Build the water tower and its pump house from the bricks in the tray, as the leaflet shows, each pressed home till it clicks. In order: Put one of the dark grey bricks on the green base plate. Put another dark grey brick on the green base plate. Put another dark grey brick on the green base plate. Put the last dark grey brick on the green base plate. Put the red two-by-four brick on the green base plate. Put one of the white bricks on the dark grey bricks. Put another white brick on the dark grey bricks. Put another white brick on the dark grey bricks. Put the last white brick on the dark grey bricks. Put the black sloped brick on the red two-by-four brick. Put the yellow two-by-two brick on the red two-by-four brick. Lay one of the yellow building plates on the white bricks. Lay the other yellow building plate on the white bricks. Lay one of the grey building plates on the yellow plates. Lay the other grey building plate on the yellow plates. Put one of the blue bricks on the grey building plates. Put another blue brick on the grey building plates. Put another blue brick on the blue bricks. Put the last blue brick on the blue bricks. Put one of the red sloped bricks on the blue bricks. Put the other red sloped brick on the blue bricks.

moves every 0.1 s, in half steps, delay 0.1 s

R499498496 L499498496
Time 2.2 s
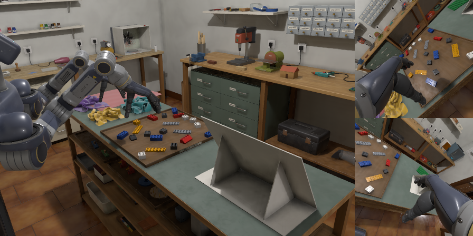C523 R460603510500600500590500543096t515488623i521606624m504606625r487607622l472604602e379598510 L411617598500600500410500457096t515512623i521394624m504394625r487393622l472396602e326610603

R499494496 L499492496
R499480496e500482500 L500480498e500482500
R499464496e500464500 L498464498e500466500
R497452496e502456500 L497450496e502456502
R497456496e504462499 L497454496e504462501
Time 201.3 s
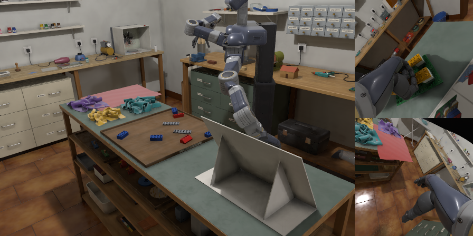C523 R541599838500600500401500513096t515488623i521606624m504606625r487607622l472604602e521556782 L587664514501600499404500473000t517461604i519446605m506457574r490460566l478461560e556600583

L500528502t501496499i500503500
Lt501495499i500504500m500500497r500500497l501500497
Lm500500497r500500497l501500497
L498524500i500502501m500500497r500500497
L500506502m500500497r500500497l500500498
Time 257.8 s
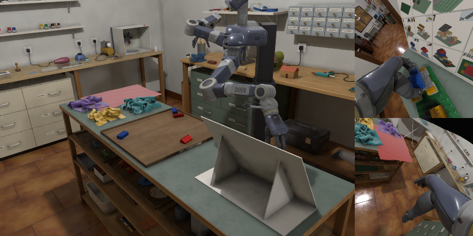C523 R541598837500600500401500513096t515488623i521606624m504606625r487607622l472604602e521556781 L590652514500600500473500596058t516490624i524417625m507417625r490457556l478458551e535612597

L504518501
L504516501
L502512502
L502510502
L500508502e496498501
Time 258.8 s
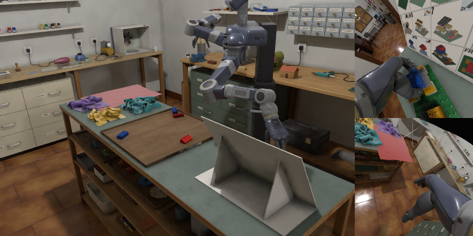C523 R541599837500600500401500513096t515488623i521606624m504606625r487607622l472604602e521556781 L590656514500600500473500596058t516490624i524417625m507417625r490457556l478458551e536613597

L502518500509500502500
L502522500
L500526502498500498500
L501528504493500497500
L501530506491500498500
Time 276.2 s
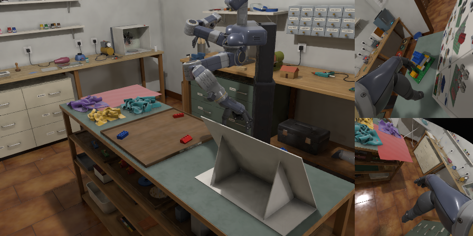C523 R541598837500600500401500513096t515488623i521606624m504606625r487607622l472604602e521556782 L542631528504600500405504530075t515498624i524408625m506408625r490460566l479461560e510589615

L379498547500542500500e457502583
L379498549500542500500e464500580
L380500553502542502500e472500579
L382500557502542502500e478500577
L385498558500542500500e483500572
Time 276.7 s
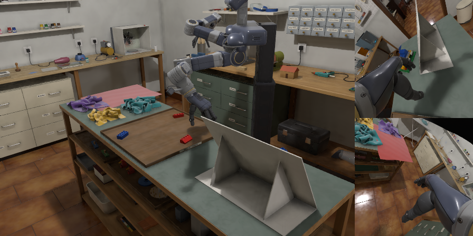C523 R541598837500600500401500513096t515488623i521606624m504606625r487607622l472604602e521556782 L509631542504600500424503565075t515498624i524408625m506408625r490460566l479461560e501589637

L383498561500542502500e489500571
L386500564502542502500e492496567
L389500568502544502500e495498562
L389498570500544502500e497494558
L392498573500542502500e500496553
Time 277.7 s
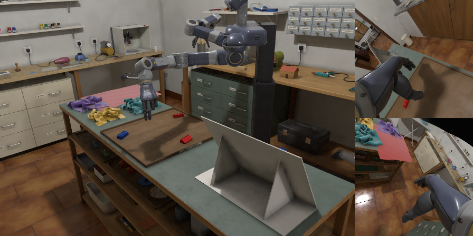C523 R541599837500600500401500513096t515488623i521606624m504606625r487607622l472604602e521556782 L450631579502600499489501599075t515498624i524408625m506408625r490460566l479461560e500587666

L397500580502538502500
L399508578500536502500e498494490
L404524575500534502500e498502478
L426558559502532502500e497518472
L450592540502530502500
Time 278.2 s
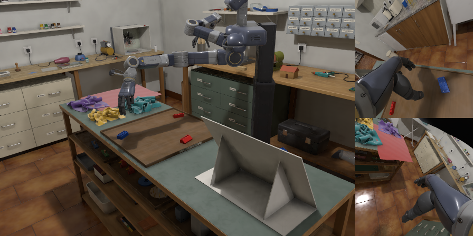C523 R541598837500600500401500513096t515488623i521606624m504606625r487607622l472604602e521556782 L423635601501600499524501597075t515498624i524408625m506408625r490460566l479461560e499587663

L475600519503526504500
L493590503501522504500
L504566497500514502500
L506542499
L504520497500502502500
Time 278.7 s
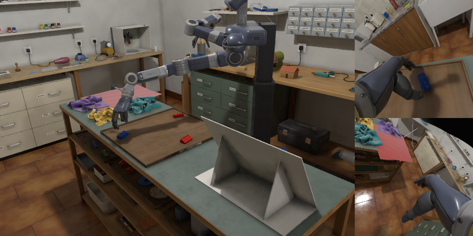C523 R541598837500600500401500513096t515488623i521606624m504606625r487607622l472604602e521556782 L417657605501600500543500591075t515498624i524408625m506408625r490460566l479461560e500598662

hold
L504498499
hold
L504502499
L506522497
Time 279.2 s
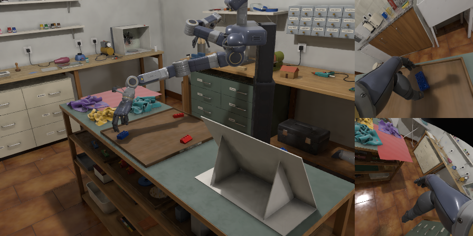C523 R541599837500600500401500513096t515488623i521606624m504606625r487607622l472604602e521556782 L417659605500600500543500590075t515498624i524408625m506408625r490460566l479461560e501599662

L505542495
L503546495
L504538497t500495500i500504500m500504500
L504522499i500505500m500505500
L504506501500500500500t500495500i500505500m500505500
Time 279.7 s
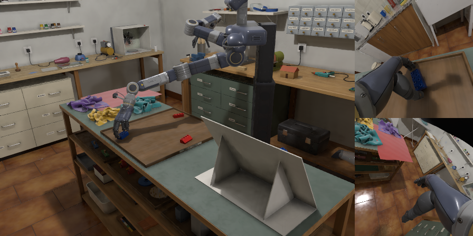C523 R541598837500600500401500513096t515488623i521606624m504606625r487607622l472604602e521556782 L417669604500600500543500590071t515495624i524410625m506410625r490460566l479461560e502604658

Lt500495500i500505500m500505500
Lt500495500i500505500m500505500
Lt500495500i500505500m500505500
Lt500499500i500501500m500501500
Lt501488500i500505500m500505499r500500499l500499499
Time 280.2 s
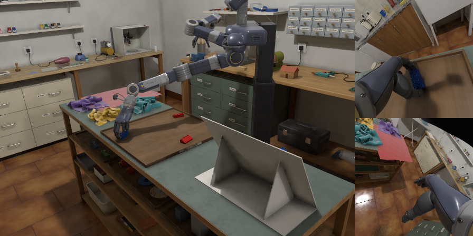C523 R541599837500600500401500513096t515488623i521606624m504606625r487607622l472604602e521556782 L417670604500600500543500590061t515492624i524416625m506416626r490460566l479461560e502604658

Lt501476497i499510499m500510498r500500497l500500497
Lt502469495i499514499m500514497l501500497
L504492499i499515499r500500497l501500497
L504468499t502470495i499516499m499516497r500500497l501499497e493480507
L504438499500496500500t502470494
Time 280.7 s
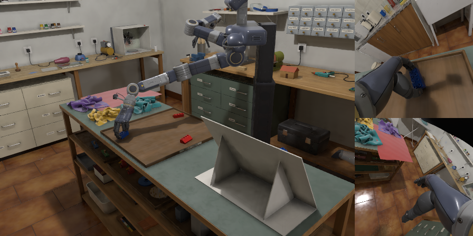C523 R541598837500600500401500513096t515488623i521606624m504606625r487607622l472604602e521556782 L417667604500600500543500590058t515489624i524416625m507416625r490460562l479461556e501602659

L513406495500484500500r500500497l500500498
L528388489500474500500m500515497r500500497l500500498
L562402472500468500500e500456543
L595432456500464500500
L618466445500460498500r499499498l500499498
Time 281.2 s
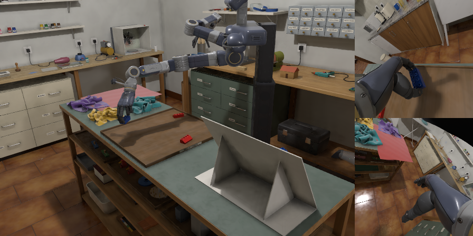C523 R541599837500600500401500513096t515488623i521606624m504606625r487607622l472604602e521556782 L430643598499600500520500598058t515489624i524417626m507416625r491460558l479460553e501591670

L625488440500458498500e507502529
L627500438500456498500
L627502438500454498500r500498499l500499499
L627500438500454498500e498510490
L627500438500452500500e497504484
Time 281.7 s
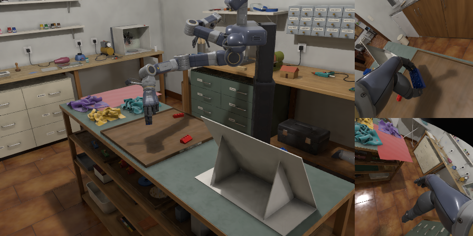C523 R541599837500600500401500513096t515488623i521606624m504606625r487607622l472604602e521556782 L463642582500600500479500598058t515489624i524417626m507416625r490458556l478459551e502593674

L627500438500452500500e495508474
L629500437500452498500e493508463
L627500440500450498500e491504451
L625500440500450500500e491502443
L625500440500450500500e493506432
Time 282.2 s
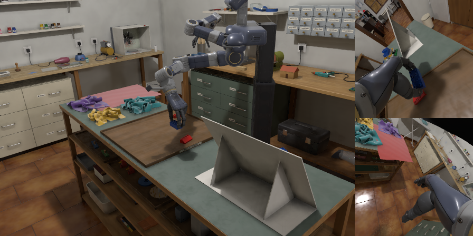C523 R541599837500600500401500513096t515488623i521606624m504606625r487607622l472604602e521556782 L497642566499600500437500578058t515489624i524417626m507416625r490458556l478458551e500594663

L625498440500452498500e496504425
L625500440500452498500e501504416
L625500440500452500500e507502405
L625498440500452500500e514502402
L625498440500454500500e523500396
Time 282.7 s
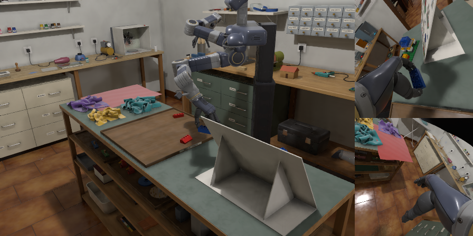C523 R541598837500600500401500513096t515488623i521606624m504606625r487607622l472604602e521556782 L531642549500600500409500542058t515489624i524417626m507416625r490458556l478458551e501594639

L625500442500454500500e533496392
L625498442500456500500e544498390
L625498442500458500500e557498390
L625500442500458498500e569494391
L623498440498460498500e582492395
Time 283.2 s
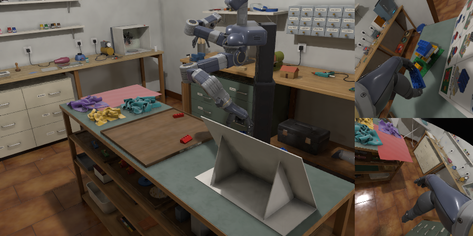C523 R541598837500600500401500513096t515488623i521606624m504606625r487607622l472604602e521556782 L565642533500600501400500501058t515489624i524417626m507416625r490458556l478458551e515593609

L622498443498464500500e594492403
L611502451498470500500e596492415
L592506460498476500500
L562510472498484500500
L538514485500492500500
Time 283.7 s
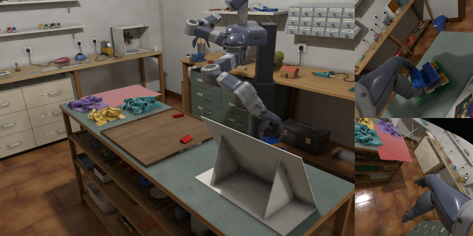C523 R541598837500600500401500513096t515488623i521606624m504606625r487607622l472604602e521556782 L591643520500600500403500475058t515489624i524417626m507416625r490458556l478458551e539592588

L517510495
L506502499498500500500
hold
hold
L501502506
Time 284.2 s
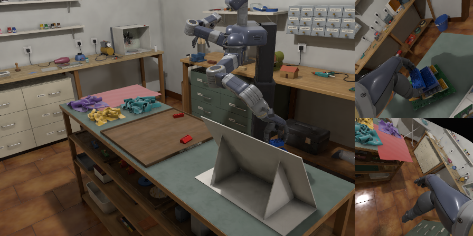C523 R541598837500600500401500513096t515488623i521606624m504606625r487607622l472604602e521556781 L593645519500600500403500474058t515489624i524417626m507416625r490458556l478458551e541592587

L499506506500498500500
L499510504
L503512504
L502518502
L502522500
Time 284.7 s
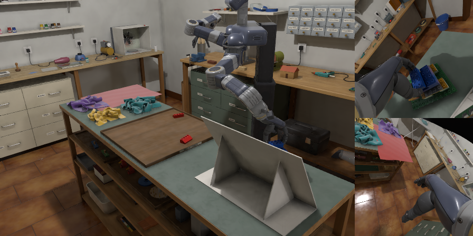C523 R541598837500600500401500513096t515488623i521606624m504606625r487607622l472604602e521556781 L593648520501600500404500473058t515489624i524417626m507416625r490458556l478458551e541594588

L502518498
L504512499
L504508501t503470494i498516498r500499500
L502508502
hold
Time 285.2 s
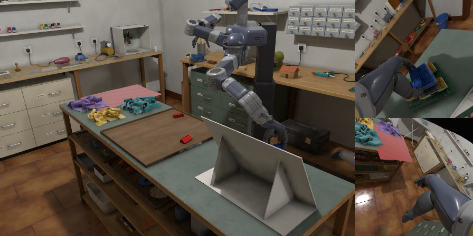C523 R541598837500600500401500513096t515488623i521606624m504606625r487607622l472604602e521556781 L593651520501600499404500473058t515489624i523417626m507417625r490457556l478458551e542596588

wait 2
L502500502
L502494502
L502494502
hold
L503498504
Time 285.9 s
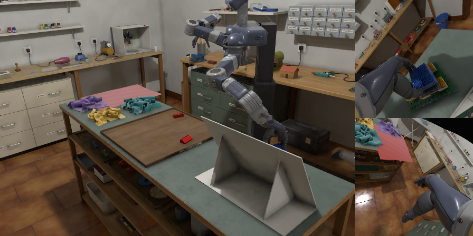C523 R541598837500600500401500513096t515488623i521606624m504606625r487607622l472604602e521556781 L593651520500600500404500473058t515490624i523417625m507417625r490457556l478458551e542596588

L503502504
L502506502
L502510502
L502510502
L502510502
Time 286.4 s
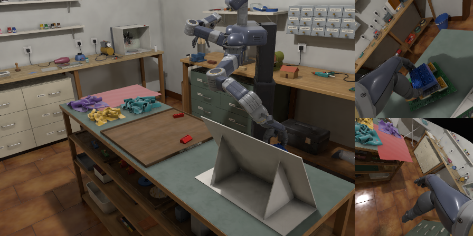C523 R541599837500600500401500513096t515488623i521606624m504606625r487607622l472604602e521556781 L593651520501600499404501473058t516490624i523417625m507417625r490457556l478458551e542596588

hold
hold
L502514502499500506500t502465493i499517498m499516497
L505516503498500513500t502464492i499518498e500492498
L505520503t502463492e502494498
L502524502
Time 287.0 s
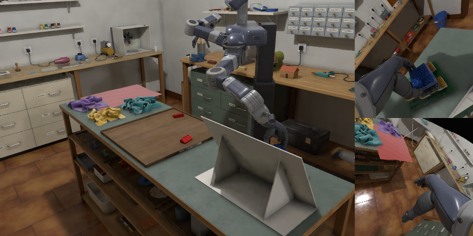C523 R541599837500600500401500513096t515488623i521606624m504606625r487607622l472604602e521556782 L593652520496600498404495474058t515490624i524417625m506417625r490457556l478458551e542594587

L500528502503500495500
L498530500504500491500m500517496
L498530500506500491500
L498532500507500493500
hold
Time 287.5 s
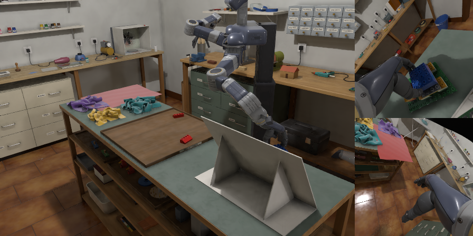C523 R541599838500600500401500513096t515488623i521606624m504606625r487607622l472604602e521556782 L593653520503600500404503474057t515490624i524418625m506418625r490457556l478458551e542597587

hold
hold
L500514502t502465493i499517498m500516497
L500500502t501474496i499513499m500512498
L500500500t500491500i499504500m500504500
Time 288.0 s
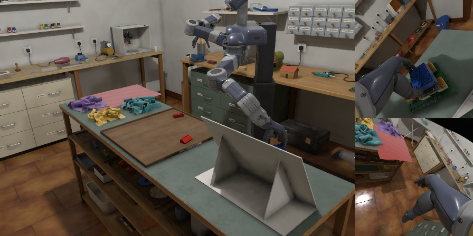C523 R541599837500600500401500513096t515488623i521606624m504606625r487607622l472604602e521556782 L593652520503600501404503473058t516490624i524417625m507417625r490457556l478458551e542597588

Lt500501500i500499500m499500500
L500500502t500502500i500498500m500498500
Lt500503500i500497500m500497500
Lt500504500i500496500m500496500
Lt500506500i500494500m500494500r500502503l500501503
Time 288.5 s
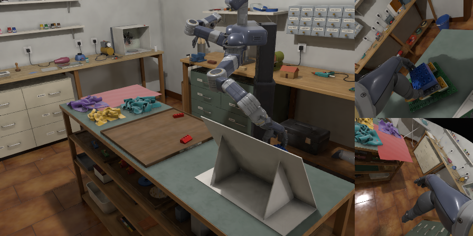C523 R541598837500600500401500513096t515488623i521606624m504606625r487607622l472604602e521556781 L593652520503600501404504474065t515494624i524413626m506414625r490457556l478458551e542597588

Lt500504500i500497500m500496500r500501503
L501496504t500501500r500502507l501502506
L495476507500502500500r500500504l500501503
L486456513500506500500t500501500i500498500m500498500r500500504
L464456527500520500500r500500502l500500502e429486542
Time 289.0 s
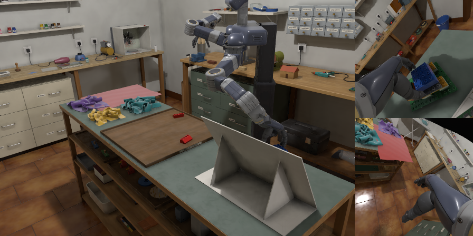C523 R541598837500600500401500513096t515488623i521606624m504606625r487607622l472604602e521556781 L591648521504600501403504476073t515497624i524410626m506409625r490459563l478460556e539595589

L441468544500536500500e399492568
L423482557500550500500r500500502e387504594
L414492565500558500500r500500502l500500502e394508609
L416496565502560498500r500501501e410506617
L424498561502562498500r500501501l501500501e430504613
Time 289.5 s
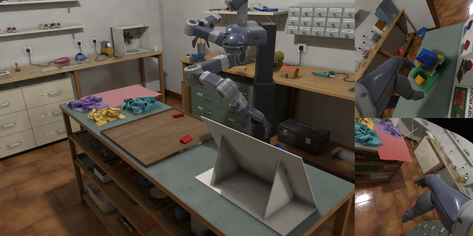C523 R541598837500600500401500513096t515488623i521606624m504606625r487607622l472604602e521556781 L570643535504600499403504522076t515499624i524408626m506408625r490459566l478461559e511595614

L428500558502562500500e443496610
L427500556502562500500e455488608
L427498554502562500500e465476604
L427498554502562500500
L429500554502562500500
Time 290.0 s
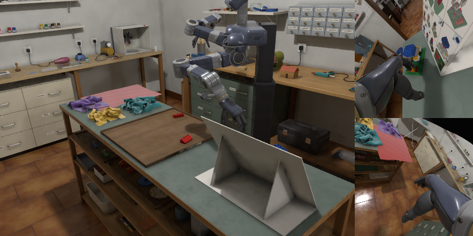C523 R541598837500600500401500513096t515488623i521606624m504606625r487607622l472604602e521556782 L549643550504600498432504573076t515499624i524408626m506408625r490460566l479461559e500591643

L430500552502562500500
L430500552502562502500e496462576
L428500552502562502500e500460567
L428500552502562500500e504466566
L426500552502562500500
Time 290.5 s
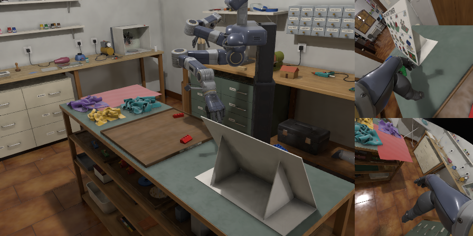C523 R541599837500600500401500513096t515488623i521606624m504606625r487607622l472604602e521556782 L529643565502600497483503599076t515499624i524408626m506408625r490460566l479461559e499582663

L425500555504562501500
L423502555504562501500
L421514556502562502500e510506545
Re500500498 L424532553502562502500e509520535
L443554541502556502500e505542515
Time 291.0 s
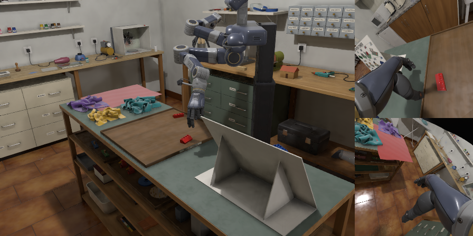C523 R541599837500600500401500513096t515488623i521606624m504606625r487607622l472604602e521556782 L508646580501600499540501591076t515499624i524408626m506408625r490460566l479461559e502583676

L462568527502546502500e503558493
L482564514502532502500e502556487
L494548503502520502500e499538486
L500526500
hold
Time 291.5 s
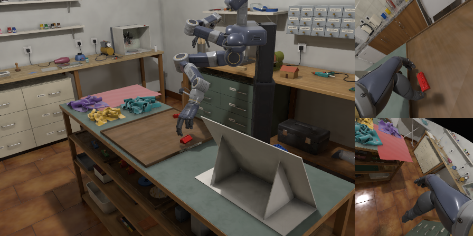C523 R541598837500600500401500513096t515488623i521606624m504606625r487607622l472604602e521556782 L502660584500600500563500577076t515499624i524408626m506408625r490460566l479461559e502594674

hold
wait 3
L502500498
L502502498
hold
L502500498
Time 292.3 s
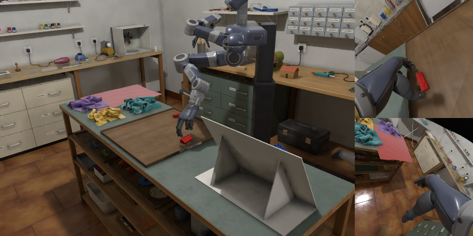C523 R541599837500600500401500513096t515488623i521606624m504606625r487607622l472604602e521556782 L502660584500600500563500577076t515499624i524408626m506408625r490460566l479461559e502594674

hold
hold
L504524499
L506548501500502500500
L504550499
L502540500
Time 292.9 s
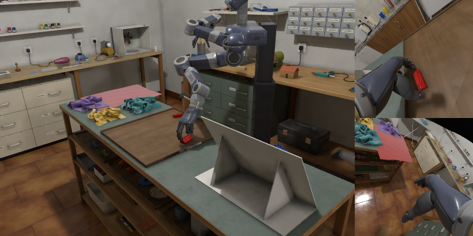C523 R541599837500600500401500513096t515488623i521606624m504606625r487607622l472604602e521556782 L502668584500600500564500577076t515499624i524408626m506408625r490460566l479461559e503600674

L502522500
hold
L502500500
Lt500496500i500503500m500504500e498494500
Lt500495500i500504500m500505500
Lt500495500i500504500m500505500
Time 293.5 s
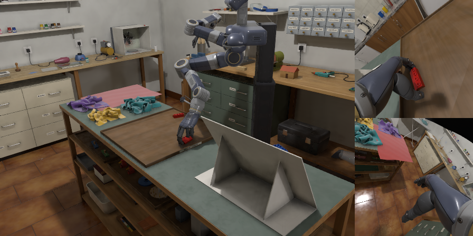C523 R541599837500600500401500513096t515488623i521606624m504606625r487607622l472604602e521556782 L502671584500600500564500577072t515497624i524410626m506410625r490460566l479461559e503601673

Lt500495500i500504500m500505500
Lt499495500i500504500m500505500
Li500504500m500505500
Lt500501500i500505500m500501500
Lt500499500i500500499
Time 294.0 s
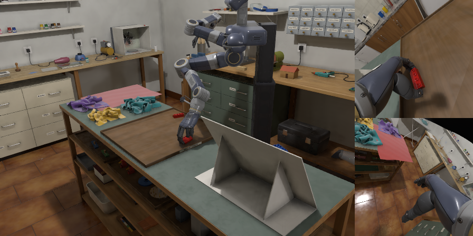C523 R541599837500600500401500513096t515488623i521606624m504606625r487607622l472604602e521556782 L502671584500600500564500577061t515492624i524415626m506416626r490460566l479461559e503601673

Lt501488500i500504500m500505499r500500499l500500499
Lt501476498i499508500m500510498r500500497l500500497
L502496498t502469495i499514499m500514497
L502478498t502471495m500515497r500500497
L502456500t502471494i499516498m499516496r500500497l501499498
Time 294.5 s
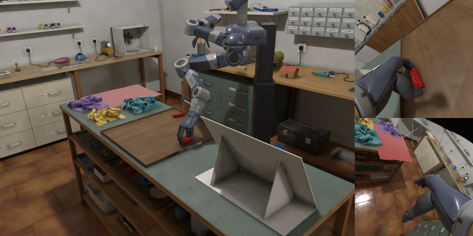C523 R541599837500600500401500513096t515488623i521606624m504606625r487607622l472604602e521556782 L502670584500600500564500577058t515489625i524416625m507416625r490460563l479461557e503600673

L502430500m499516497l501499498e491452506
L502410500r500500497l500499498e491438504
L504402499r500500497l500500498e493434503
L504406499e496440503
L502422500r500499497l500500498e499452504
